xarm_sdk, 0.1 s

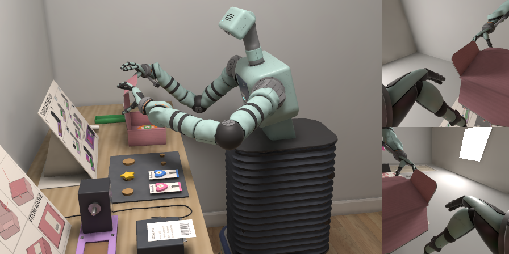R 629 -211 221, 80 50 -34, 3 53 85, 81, tips 13 -10 103, 18 89 104, 3 90 105. L 635 110 213, 78 -52 -35, -4 52 -85, 81, tips 13 10 103, 18 -89 104, 3 -90 105. Base. Camera 563 1688 690, -11 -93 -36, -99 12 -3
right.set_servo_cartesian([629.2, -211.3, 220.6, 111.8, 23.8, 131.1])
right.set_gripper_position(850)
right.move_thumb(13.1, -10.1, 103.4)
right.move_index(17.8, 89.1, 104.2)
right.move_middle(3.4, 89.7, 105.3)
left.set_servo_cartesian([634.6, 109.7, 212.8, -112.5, 22.7, -132.5])
left.set_gripper_position(850)
left.move_thumb(12.7, 10.2, 103.2)
left.move_index(17.8, -89.2, 104.2)
left.move_middle(3.2, -89.8, 105.3)
base.move(0.0, 0.0, 0.0)

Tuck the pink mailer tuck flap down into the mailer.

right.set_servo_cartesian([630.5, -207.8, 219.0, 112.1, 23.4, 131.0])
right.move_thumb(12.9, -10.1, 103.3)
right.move_index(17.8, 89.0, 104.3)
right.move_middle(3.4, 89.6, 105.3)
left.set_servo_cartesian([636.2, 106.3, 212.7, -112.7, 22.6, -132.9])
left.move_thumb(12.7, 9.6, 103.8)
left.move_index(17.8, -88.7, 104.7)
left.move_middle(3.9, -89.8, 105.4)
base.move(0.0, -0.2, 0.0)
